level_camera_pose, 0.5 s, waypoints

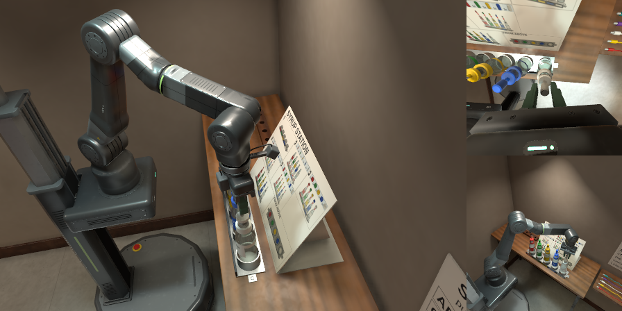R -53 645 571, 0 100 0, 31 0 -95, 26. Base. Camera 892, -7 65 76, 99 11 0
R487661393500600500531500405026 B500500500

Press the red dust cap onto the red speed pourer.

R486652395501600500528500404038
